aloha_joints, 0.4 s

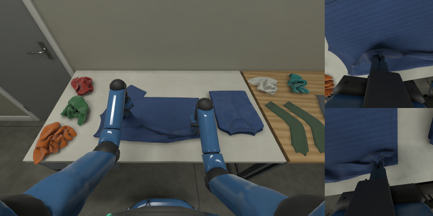R joints -2 16 92 0 -111 3, 523 -201 875, -4 -1 -100, -1 -100 1, 4. L joints 0 32 75 0 -108 -27, 615 214 915, -1 0 -100, -45 -89 0, 5. Torso joints 705. Base. Head 0 52. Camera 106 0 1624, 62 0 -79, 0 -100 0
[-0.003, 0.556, 1.312, 0.000, -1.878, -0.469, 0.06, -0.036, 0.287, 1.609, -0.005, -1.933, 0.047, 0.04, 0.705, 0.000, 0.000, 0.000, -0.002, 0.907]

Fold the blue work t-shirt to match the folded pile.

[-0.003, 0.659, 1.017, -0.001, -1.799, -0.573, 0.07, -0.033, 0.319, 1.518, 0.001, -1.930, 0.046, 0.00, 0.705, 0.000, 0.000, 0.000, -0.002, 0.907]
